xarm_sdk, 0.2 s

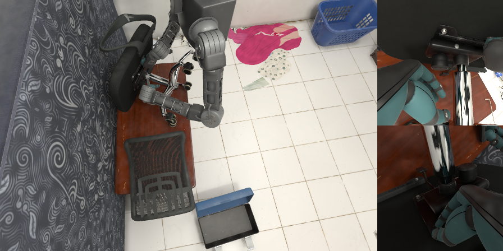R 298 -110 687, 28 -85 -44, 50 52 -69, 0, tips 16 39 124, 16 58 125, 7 43 70, -10 40 62. L 287 93 667, -69 -38 -62, -73 42 55, 22, tips 15 -29 124, 21 -66 126, 4 -66 125, -12 -66 122. Base. Camera 322 795 1839, -12 -32 -94, -95 32 1
right.set_servo_cartesian([298.0, -110.4, 687.5, -122.6, 34.8, 178.1])
right.set_gripper_position(0)
right.move_thumb(15.9, 39.5, 124.1)
right.move_index(16.3, 58.2, 125.1)
right.move_middle(6.6, 43.4, 69.9)
right.move_ring(-9.9, 40.3, 61.5)
left.set_servo_cartesian([287.4, 93.4, 666.6, 138.7, -34.2, -93.7])
left.set_gripper_position(198)
left.move_thumb(15.2, -28.5, 124.3)
left.move_index(21.0, -65.6, 125.7)
left.move_middle(4.1, -66.0, 125.2)
left.move_ring(-12.4, -66.2, 121.7)
base.move(0.0, 0.0, 0.0)

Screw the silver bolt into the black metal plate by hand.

right.set_servo_cartesian([298.2, -110.0, 687.9, -129.4, 38.7, 174.3])
right.move_thumb(14.9, 42.4, 123.0)
right.move_index(16.3, 54.2, 124.1)
right.move_middle(6.6, 43.4, 66.9)
right.move_ring(-9.9, 40.2, 59.9)
left.set_servo_cartesian([288.0, 93.2, 666.7, 138.7, -34.2, -93.7])
left.move_thumb(15.2, -28.2, 124.4)
left.move_index(20.9, -65.6, 125.8)
left.move_middle(4.1, -65.7, 124.4)
left.move_ring(-12.5, -65.6, 121.7)
base.move(0.0, -0.1, 0.0)
